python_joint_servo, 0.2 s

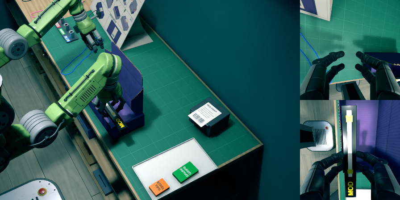R joints -12 -18 89 44 69 -151 75, 483 -86 914, 0 11 -99, 100 3 0, 26, tips 19 -21 146, 18 21 146, -18 21 146, -18 -21 146. L joints 17 -1 86 25 64 -126 129, 587 260 936, 22 -28 -93, 6 -95 30, 27, tips 19 22 146, 18 -22 146, -18 -22 147, -18 22 147. Torso joints 662. Base. Camera 115 -1012 2033, 35 58 -73, 86 -51 0
right.servo_j([-0.204, -0.316, 1.555, 0.770, 1.209, -2.627, 1.314])
right.gripper.move(0.026)
right.move_thumb(0.019, -0.021, 0.146)
right.move_index(0.018, 0.021, 0.146)
right.move_middle(-0.018, 0.021, 0.146)
right.move_ring(-0.018, -0.021, 0.146)
left.servo_j([0.289, -0.009, 1.496, 0.430, 1.122, -2.196, 2.247])
left.gripper.move(0.027)
left.move_thumb(0.019, 0.022, 0.146)
left.move_index(0.018, -0.022, 0.146)
left.move_middle(-0.018, -0.022, 0.147)
left.move_ring(-0.018, 0.022, 0.147)
torso.move(0.662)
base.move(0.000, 0.000, 0.000)

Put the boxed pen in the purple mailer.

right.servo_j([-0.307, -0.132, 1.433, 0.682, 1.134, -2.530, 1.337])
right.gripper.move(0.011)
right.move_thumb(0.019, -0.010, 0.143)
right.move_index(0.018, 0.005, 0.141)
right.move_middle(-0.018, 0.004, 0.141)
right.move_ring(-0.018, -0.005, 0.140)
left.servo_j([0.289, -0.011, 1.498, 0.431, 1.123, -2.196, 2.247])
left.gripper.move(0.028)
left.move_thumb(0.019, 0.023, 0.147)
left.move_index(0.018, -0.022, 0.147)
